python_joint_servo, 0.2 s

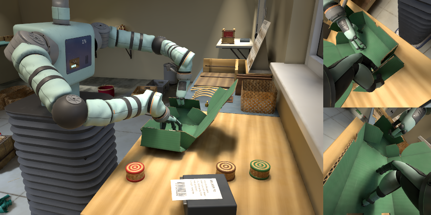R joints 57 43 -65 98 74 -52 17, 481 -43 812, 2 2 -100, 48 88 3, 80, tips 11 -9 104, 17 82 107, 2 85 104. L joints 75 44 -67 90 111 -99 0, 494 142 889, 0 53 -85, -2 85 53, 0, tips 15 -29 90, 16 -41 91, 5 -39 56. Torso joints 246. Base. Camera 702 -930 1279, -25 90 -35, 96 26 -2
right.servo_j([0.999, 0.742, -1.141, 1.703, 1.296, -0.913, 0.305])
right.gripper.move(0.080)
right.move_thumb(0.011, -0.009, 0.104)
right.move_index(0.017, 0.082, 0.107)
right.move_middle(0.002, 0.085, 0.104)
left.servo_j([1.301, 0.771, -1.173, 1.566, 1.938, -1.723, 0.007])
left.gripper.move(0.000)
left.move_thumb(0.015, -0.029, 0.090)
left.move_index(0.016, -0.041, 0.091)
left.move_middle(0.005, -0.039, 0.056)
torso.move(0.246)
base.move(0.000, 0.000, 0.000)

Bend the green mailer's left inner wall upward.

right.servo_j([0.989, 0.732, -1.149, 1.681, 1.297, -0.900, 0.283])
right.gripper.move(0.065)
right.move_thumb(0.012, -0.005, 0.105)
right.move_index(0.017, 0.083, 0.106)
right.move_middle(0.003, 0.085, 0.105)
left.servo_j([1.393, 0.673, -1.253, 1.506, 1.970, -1.811, 0.119])
left.move_thumb(0.017, -0.044, 0.082)
left.move_index(0.019, -0.030, 0.082)
left.move_middle(0.005, -0.039, 0.055)
